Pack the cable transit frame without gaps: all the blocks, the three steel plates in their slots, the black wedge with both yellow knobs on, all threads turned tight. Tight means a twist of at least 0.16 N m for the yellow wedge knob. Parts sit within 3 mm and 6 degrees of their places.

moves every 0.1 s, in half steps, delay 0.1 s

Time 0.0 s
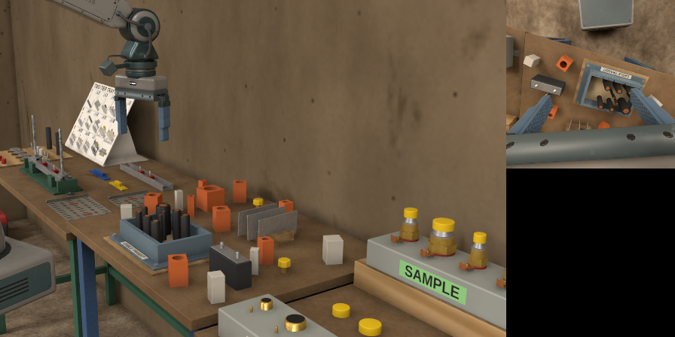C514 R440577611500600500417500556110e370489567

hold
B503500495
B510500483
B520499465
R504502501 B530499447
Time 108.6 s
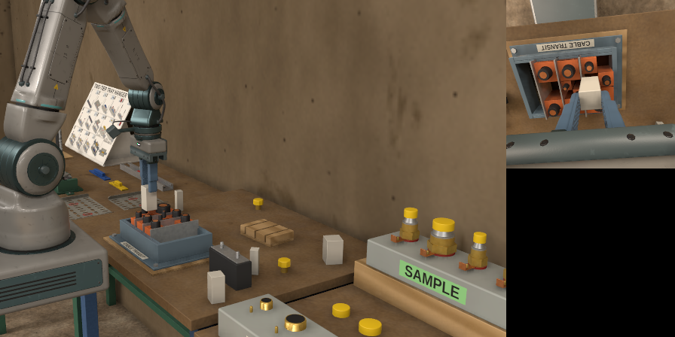C514 R435622657500600500444500583028e412496608

R500532500
R500534500
R500536500
R500536498
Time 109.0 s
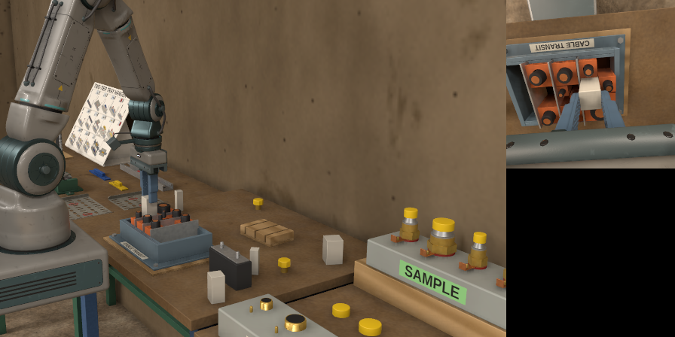C514 R435629657500600500443499582028e415498612

R500524500
hold
hold
hold
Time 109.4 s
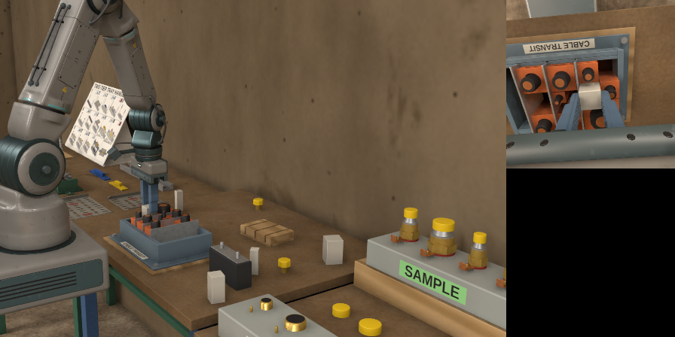C514 R435633657500600500443499582028e417500615

hold
R500500500500500500510
R500500500500500500505
hold
hold
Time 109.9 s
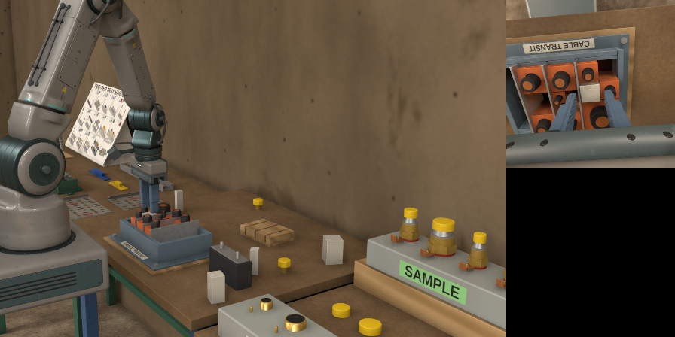C514 R435633657500600500443499582033e417500615

hold
hold
hold
R516482494500502500525
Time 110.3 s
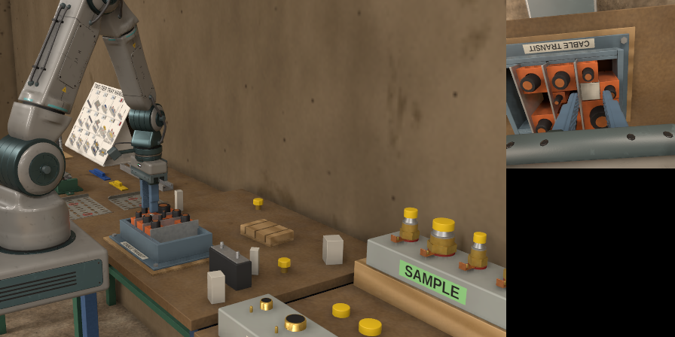C514 R435633657500600500443499582033e417500615

R536466490
R568472483500506500500
R592492477500510500500
R608506473500514500500
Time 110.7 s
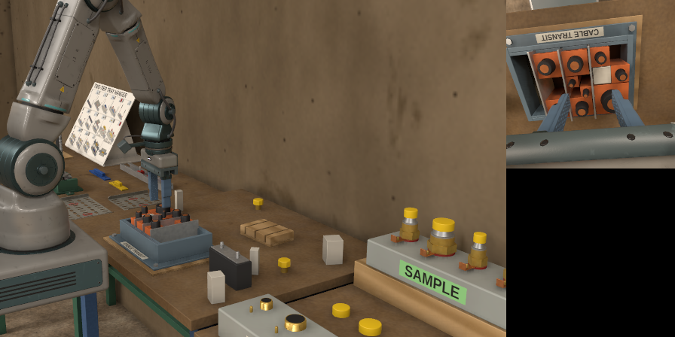C514 R447629654500600500446499584058e420499610

R612508471500514500500
R610508469500514500500
R610508473500512498500
R610508473500512498500
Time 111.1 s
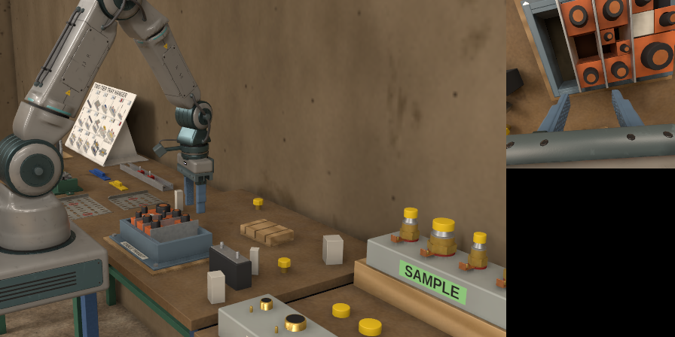C514 R470631649499600501455499589058e431504609

R610506473500512498500
R610506471500514500500
R610508473500514500500
R608508473498514500500
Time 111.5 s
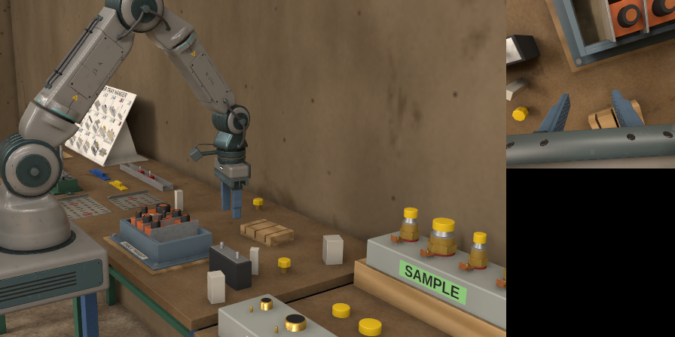C514 R489632644499600501462499592058e439508608

R608508473498512498500
R608508473500512498500
R610508471500512498500
R610508471500514500500
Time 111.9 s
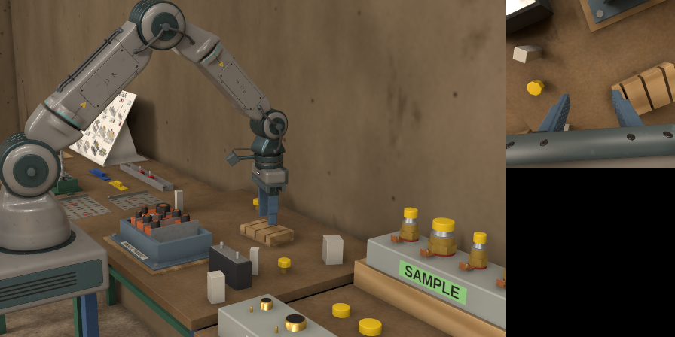C514 R511633639500600500470500595058e451517607

R608508473500514500500
R608508473500512498500
R608506473500512498500
R600506475500512498500
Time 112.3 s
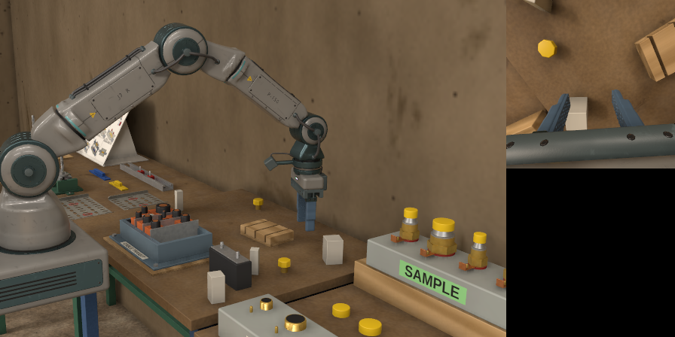C514 R536635632500600500480500598058e465533605

R586506477500510500500
R554504487500506498500
hold
hold
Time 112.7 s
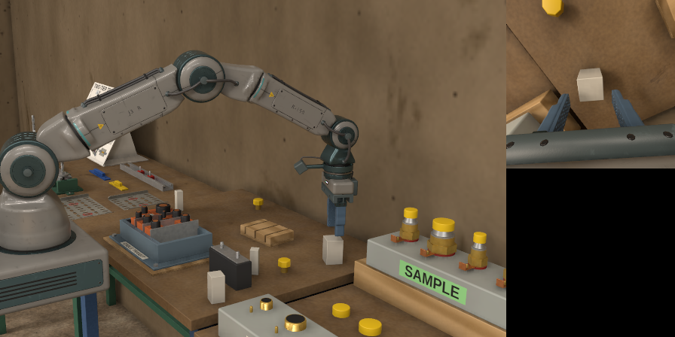C514 R548636629500600500485500599058e471543604

hold
hold
R502512500
R500526500
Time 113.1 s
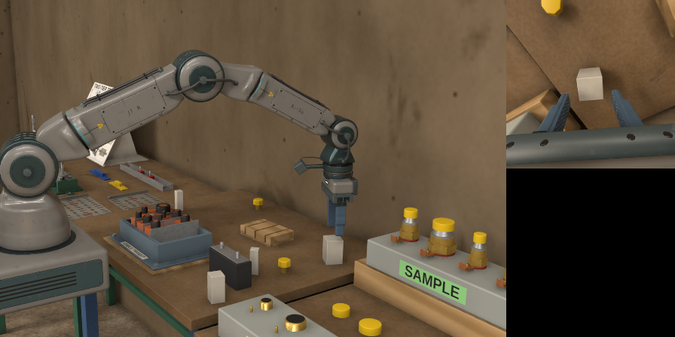C514 R548636629500600500485500599058e471543604

R500536500
R500532502
R500518502
R500508500
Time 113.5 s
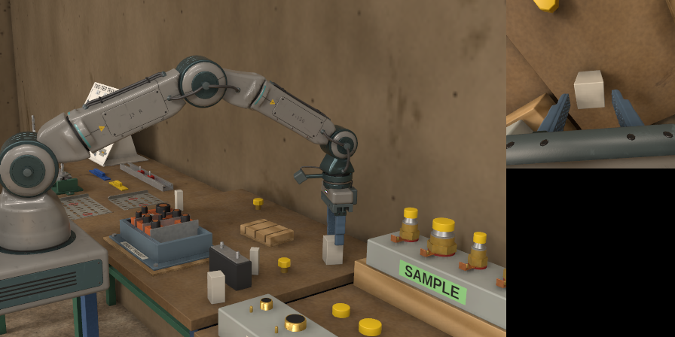C514 R548643630500600500485500599058e472546605

hold
R500500500500500502460
R500498500500500502460
R500500500500500500460
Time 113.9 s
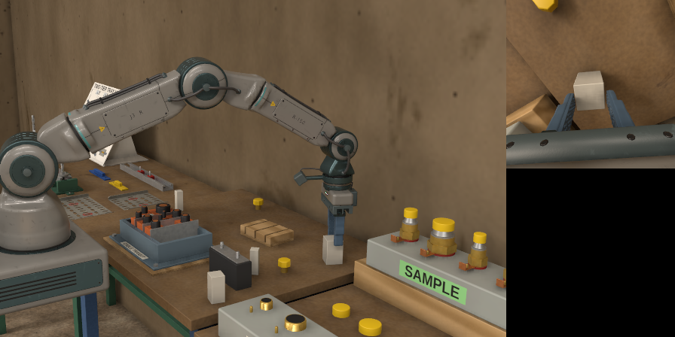C514 R548643630500600500485500599038e473547605

R500500500500500500490
R500500500500500500490
R500500500500500500490
hold
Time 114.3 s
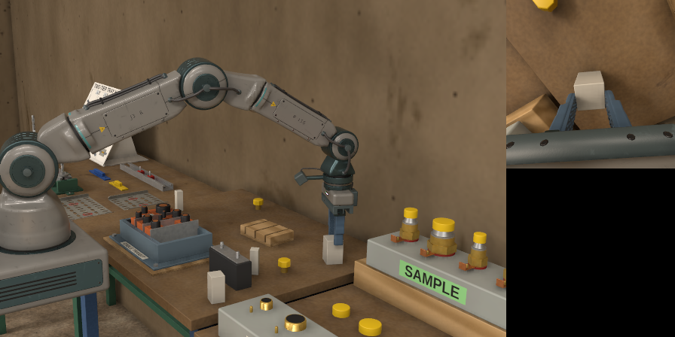C514 R548643630500600500485500599038e473547605

hold
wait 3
R488480502
R470460504500498500500
R438452509500492500500e460422490
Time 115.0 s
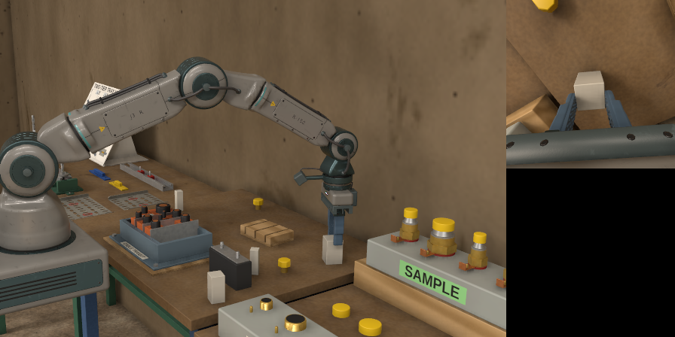C514 R547641630500600500485500599038e471542605

R408462513500488500500
R394470515500486500500
R390472515500484502500
R392472515500484502500
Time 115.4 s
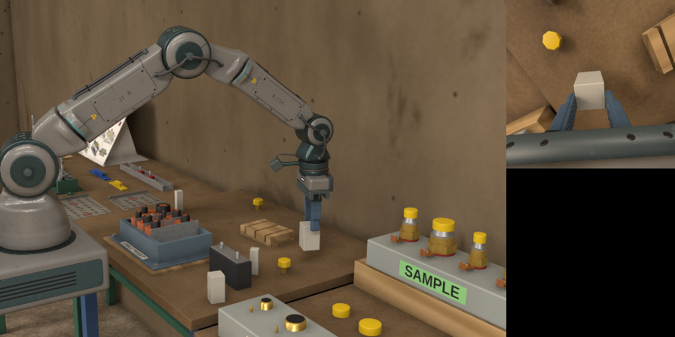C514 R529633632501600500477500597038e459524603

R392472515500486502500
R392472515500486502500
R392472517500486502500
R392472517500484502500
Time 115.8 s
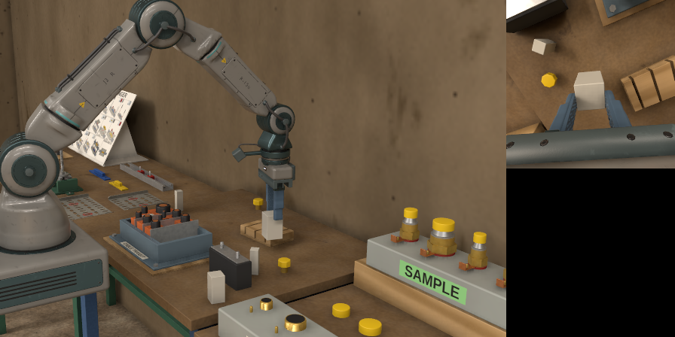C514 R507628635500600500466500594038e446511603

R392472515500484500500
R392474515500486500500
R392474515498486502500
R394472517498486502500
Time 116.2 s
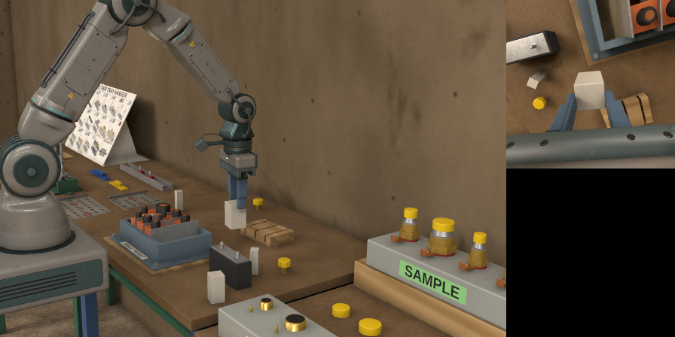C514 R485623638500600500457500590038e432502601

R392472515500484502500
R392476515500484502500
R394484515500484502500
R412496515500488500500
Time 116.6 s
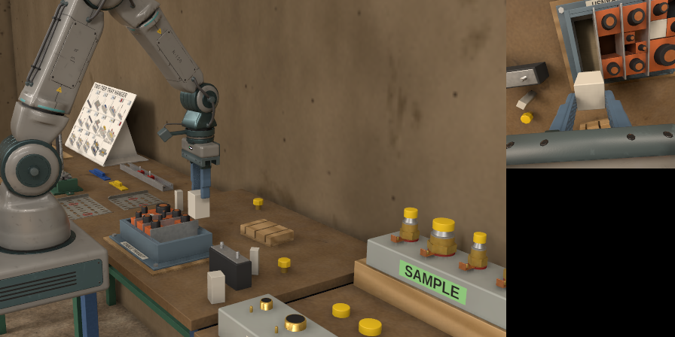C514 R466618641500600500448500586038e421496599

R434508509500492500500
R464510504
hold
hold
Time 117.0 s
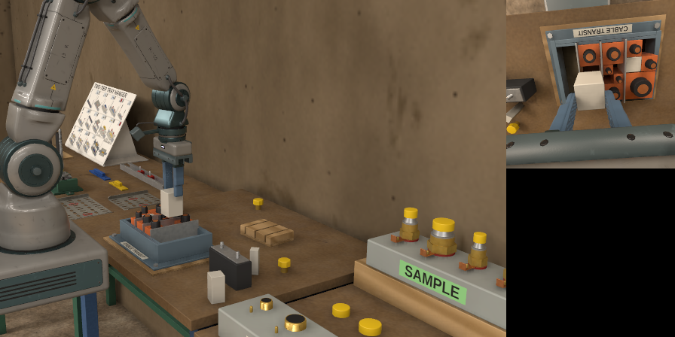C514 R451619643500600499443500582038e414494599

hold
hold
R500512500
R500524500
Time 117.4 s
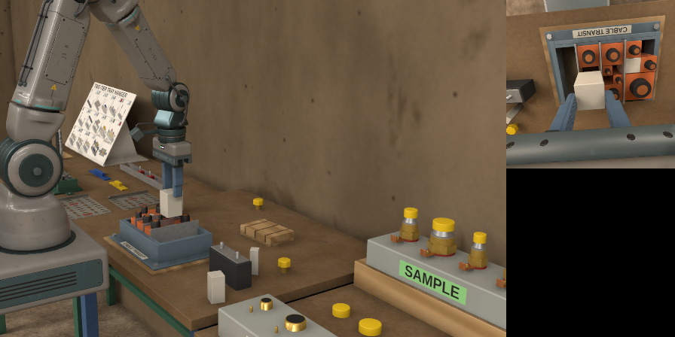C514 R452619643500600500443500582038e414494599

R498530500
R498530500
R498530500
R500530500
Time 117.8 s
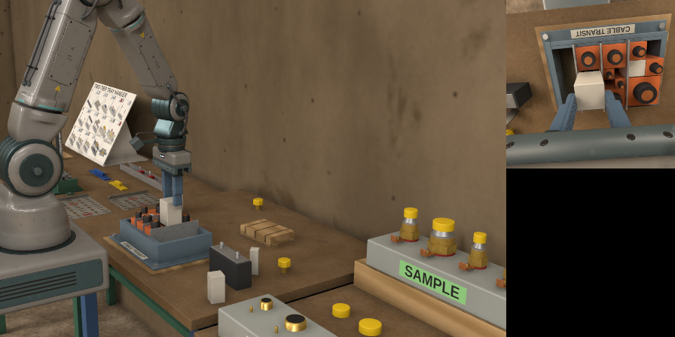C514 R451626643500600499443500582038e419496602

R500530500
R500532498
R500536498
R500538500
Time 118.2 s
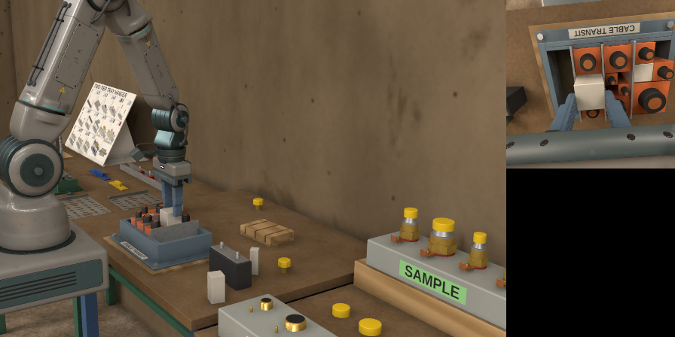C514 R451632643500600499443500582038e422498605

R498526500
hold
hold
R500500500500502500510
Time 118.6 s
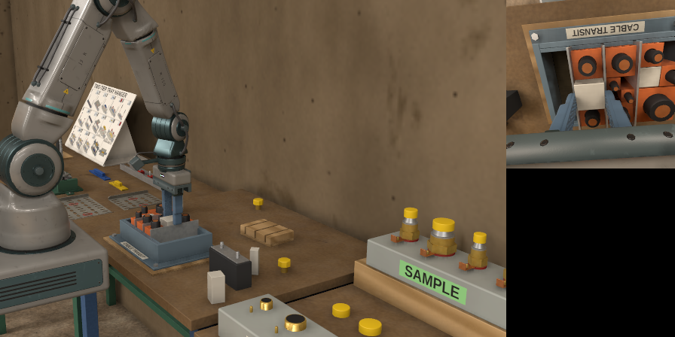C514 R451636643500600500443500582038e425501608

R500500500500502500505
hold
hold
hold
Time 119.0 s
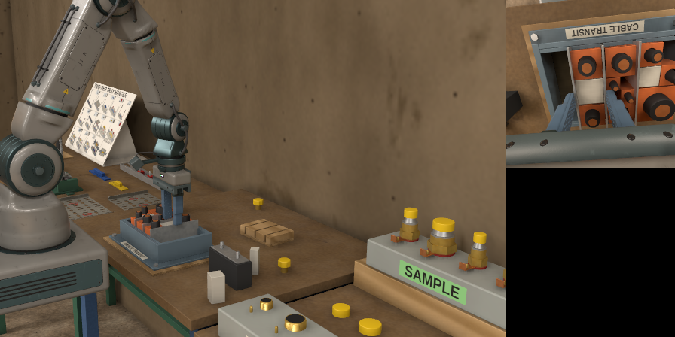C514 R451636643500600500444500583043e425501608

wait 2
R508482484
R516466464500502500500
R531472432500506500500
R541494406500510500505
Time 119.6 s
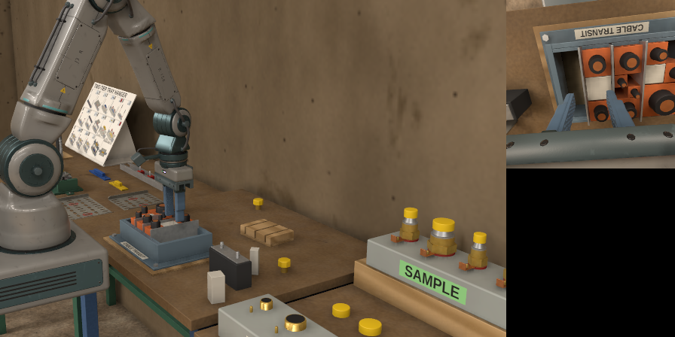C514 R454631636500600500445500584043e423498602

R549508393500512500500
R549508391500512500500
R549508391500510500500
R549510393500510500500
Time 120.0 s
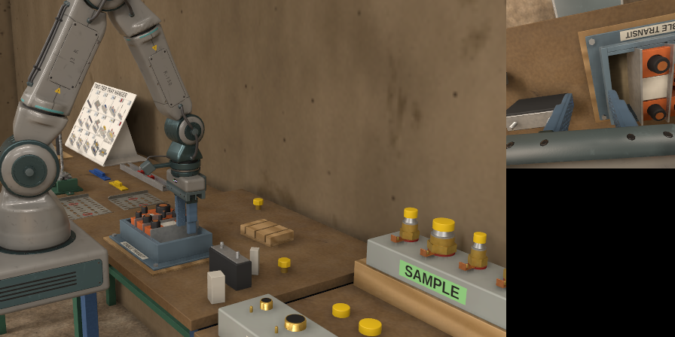C514 R463633617499600500451500587048e426498595

R549510391500512500500
R547508391498512500500
R547508391498512500500
R547508395500510498500
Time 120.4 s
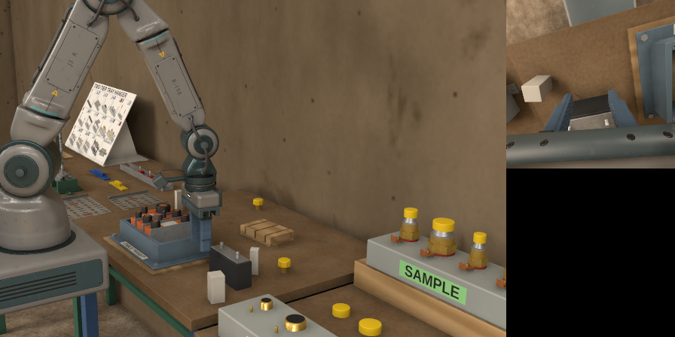C514 R472635595499600500458499591048e431499585

R543508400500510498500
R537506416500510498500
R523504450498506500500
hold
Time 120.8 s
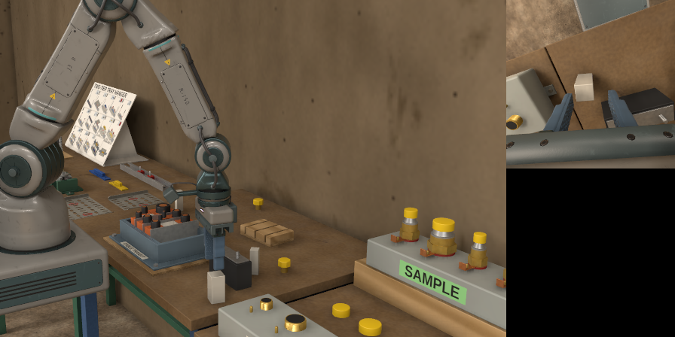C514 R481636576500600501465499594048e436502574

hold
hold
hold
R500512500
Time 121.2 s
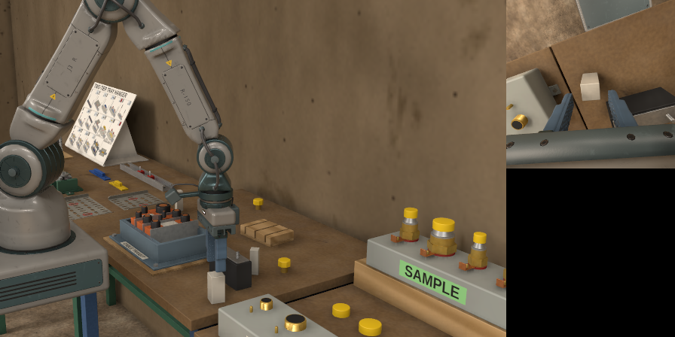C514 R481636576500600500465500594048e436502575

R500526502
R500536502
R500532502
R500520502
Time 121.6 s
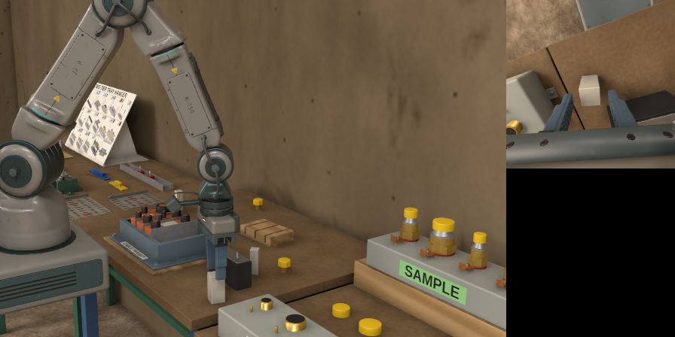C514 R481642576500600500465500594048e441505575

hold
hold
R500500500500500498460
R500500500500500500460
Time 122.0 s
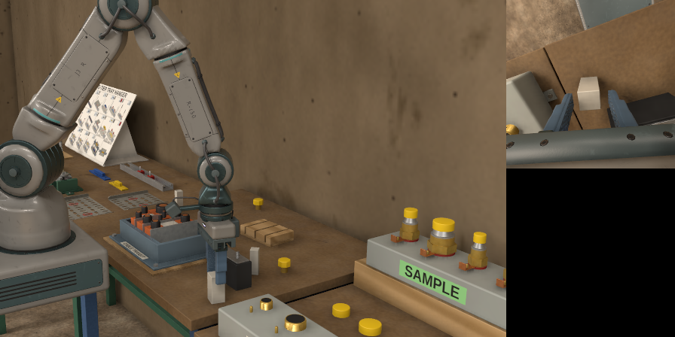C514 R481643576500600500465500594048e442506575

R500500500500500500460
R500498500500500500490
R500498500500500500490
R500500500500500500490
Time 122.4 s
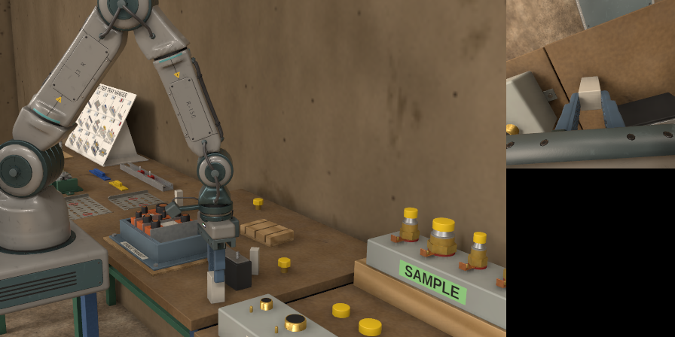C514 R481643576500600500465500594028e442505575

hold
hold
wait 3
R494476510
R484456524500498500500
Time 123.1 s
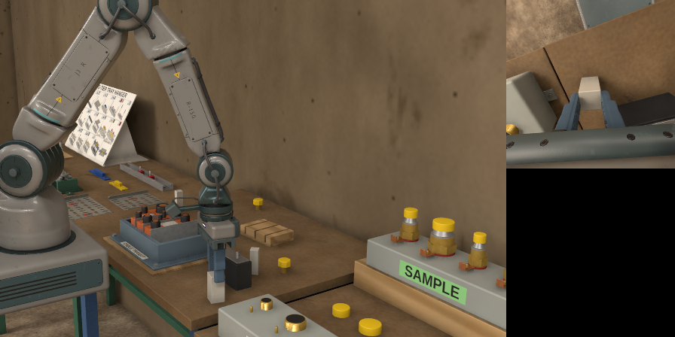C514 R481643576500600500465500594028e441505575

R463450552500496500500
R447460577500494500500
R439466593500492500500
R437468595500492500500
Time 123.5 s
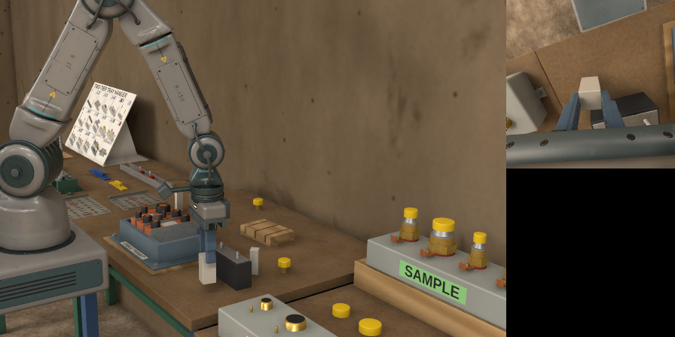C514 R473634588501600500462500592028e429498582

R435468593502492502500
R437468593502492502500
R437468593500492502500
R437468595500492500500
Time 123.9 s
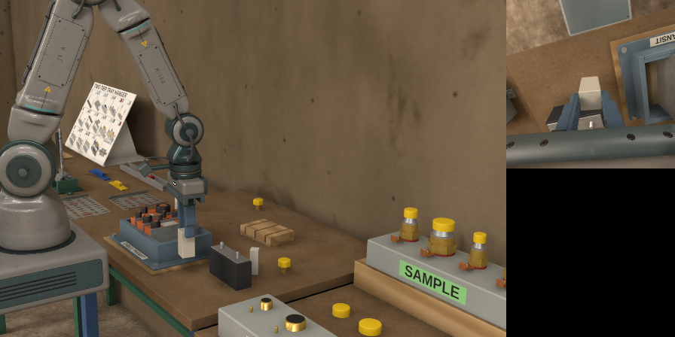C514 R460627607500600500457500590028e417493589

R437468595502492500500
R437468595502492502500
R437468593500492502500
R437468595500492502500
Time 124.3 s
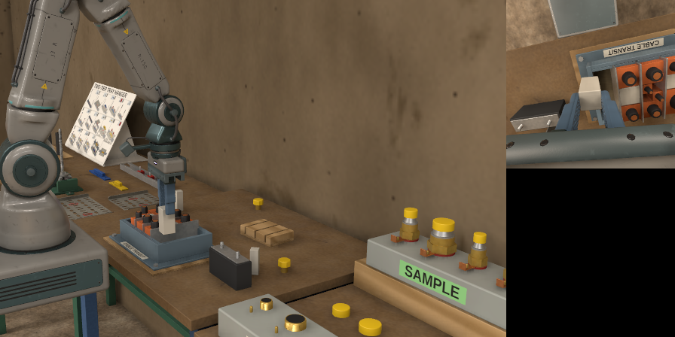C514 R448621626500600500452500588028e407491592

R437470593502492500500
R437472593502492500500
R437480595500490502500
R437494593500490502500e516510532
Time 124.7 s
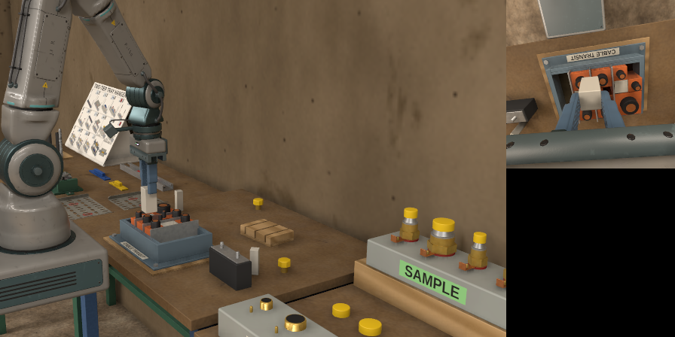C514 R435615644500600500447500585028e404491596

R449516577
R463528554
R482524528
R494510510
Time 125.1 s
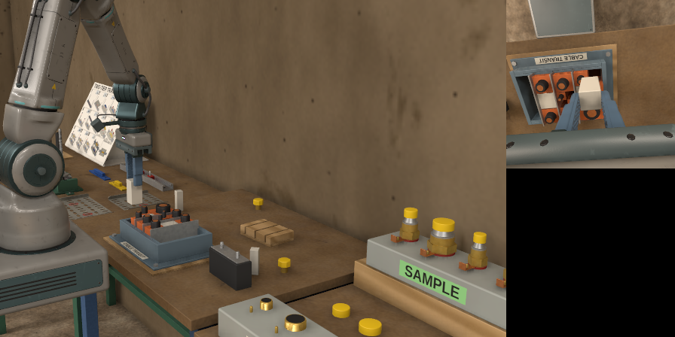C514 R425618658500600499444500583028e409494603

hold
hold
R500500500500498500500
hold
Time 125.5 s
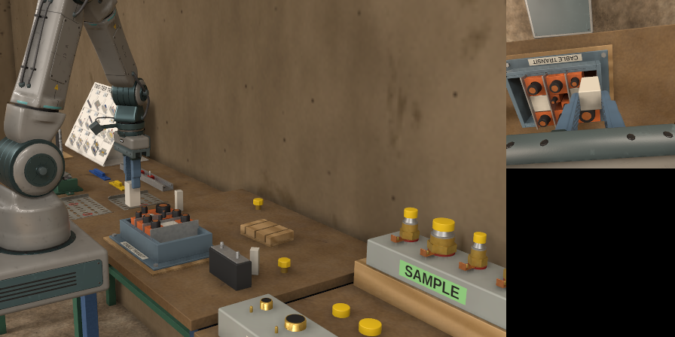C514 R425619659500600500444500583028e409494603

hold
R502512500
R502526500
R502536500
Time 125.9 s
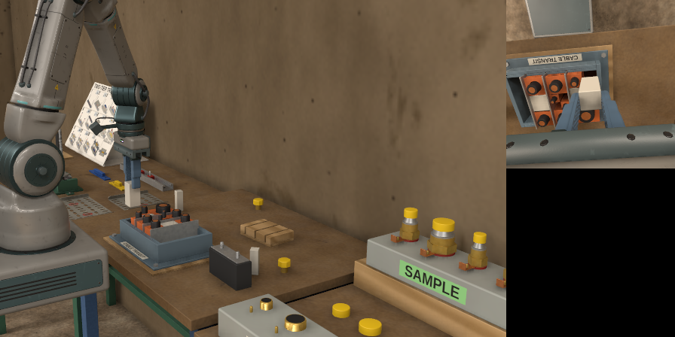C514 R425620659500600500443500582028e410495605

R500534498
R500534498
R500534498
R500536500
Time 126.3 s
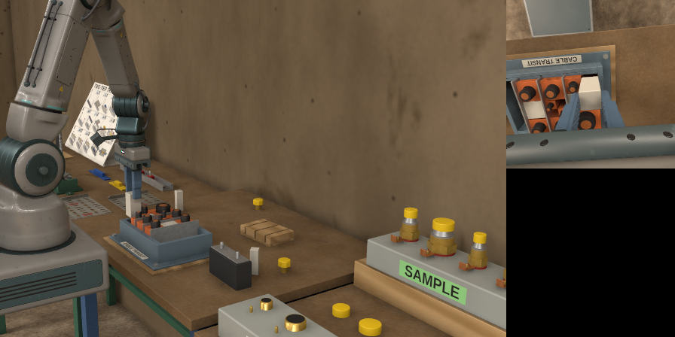C514 R425627659500600500443500582028e414498610

R500534500
R500522500
hold
R500500500
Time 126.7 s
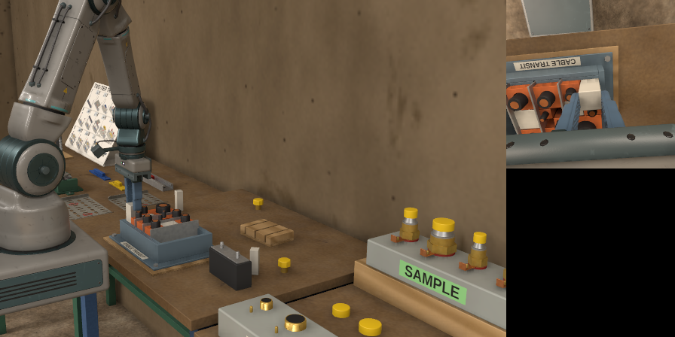C514 R425633659499600500443500582028e416500614

hold
R500500500500498500500
hold
hold
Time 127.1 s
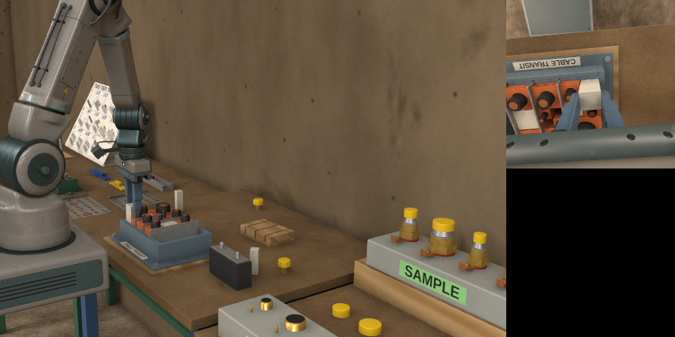C514 R425633659500600500443500582028e416500614

R500500500500500500510
R500500500500500500505
hold
hold
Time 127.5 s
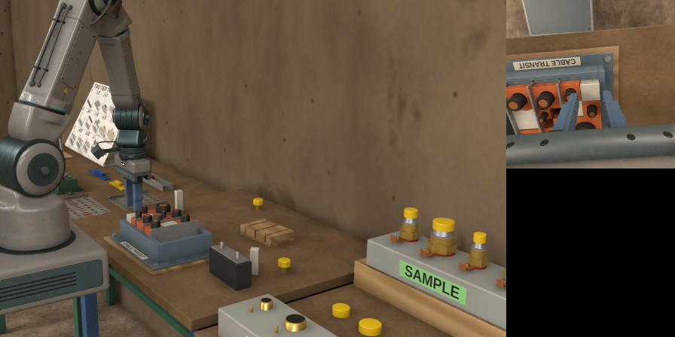C514 R425633659500600500443500582033e416500614

hold
hold
R514482490500504500505
R530466480500508500500
R558470463500516500500
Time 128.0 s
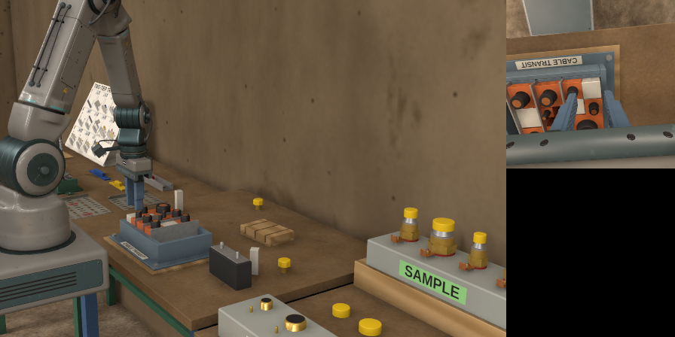C514 R428630657500600500445500583038e416498610

R581490447500524500500
R597504439500528500500
R599506437500530500500
R597506437500530500500
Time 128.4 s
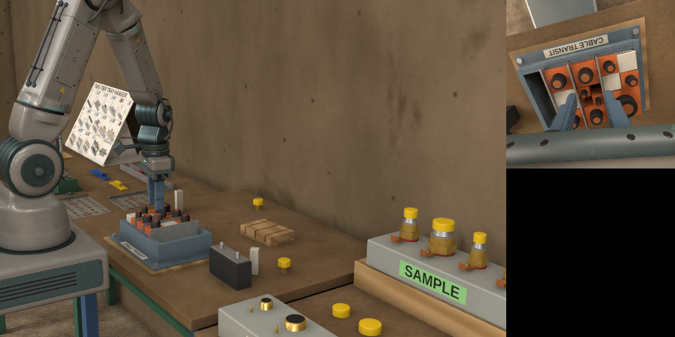C514 R446629646499600500461500592038e421498604

R597506439500530498500
R597506437500528498500
R597504437500528498500
R597504437498530500500
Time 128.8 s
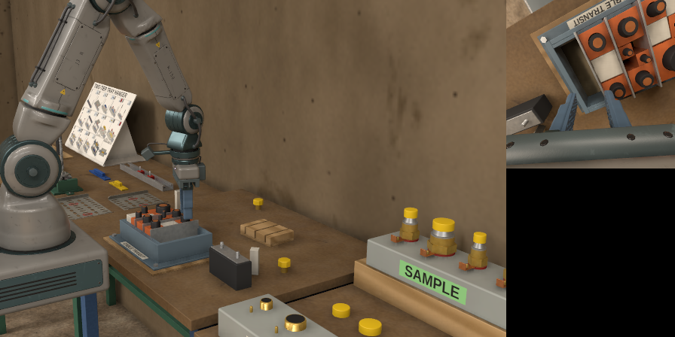C514 R465630634500600500480499598038e428500599

R597504439498530500500
R597506439500530500500e548520475
R595506439500530498500e548522473
R595508439500532498500
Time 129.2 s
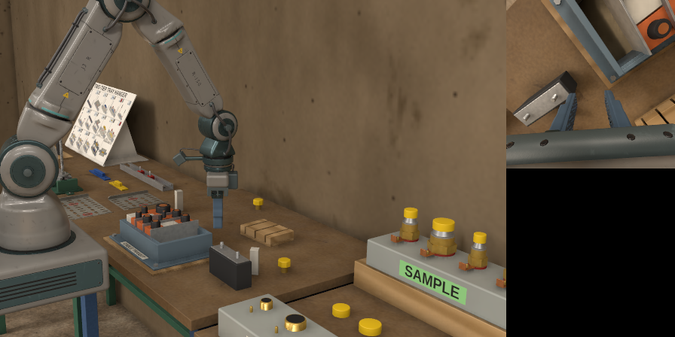C514 R484631621500600500501500600038e438504594

R589512443500532498500
R575520453500522500500
R554524465500512500500
R528518482
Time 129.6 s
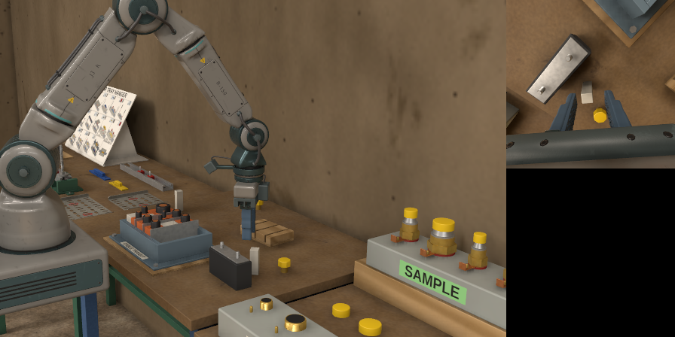C514 R500635612499600500517500598038e447509591

R510506494
R500500500
hold
hold
R500512500
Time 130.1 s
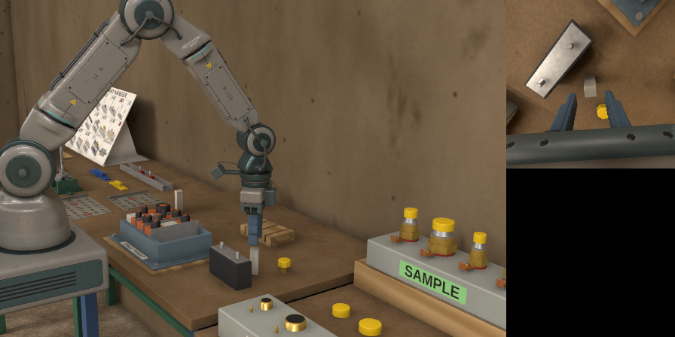C514 R501636611500600500518500598038e448510591

R500526500500498500500
R500536500
R500532500498496498500
R498520498
